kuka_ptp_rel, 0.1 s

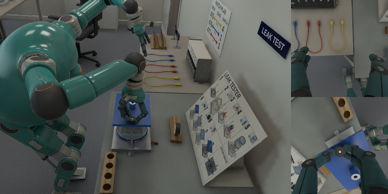R joints 115 96 -74 119 -74 91 77, 438 -312 168, -1 -1 -100, -89 46 0, 19, tips 0 -19 144, 12 17 146, -12 17 145. L joints 128 88 -77 125 -88 81 -27, 502 220 220, 39 -4 -92, -8 -100 1, 126, tips 0 84 140, 12 -83 142, -12 -82 141. Torso joints 359. Base. Camera 437 -1021 775, 5 81 -58, 100 -2 6

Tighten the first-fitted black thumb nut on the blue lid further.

R: PTP_REL {A1 -0.08, A2 -0.07, A3 0.05, A4 -0.17, A5 0.12, A6 0.10, A7 3.98}
R: GRIP(3.8)
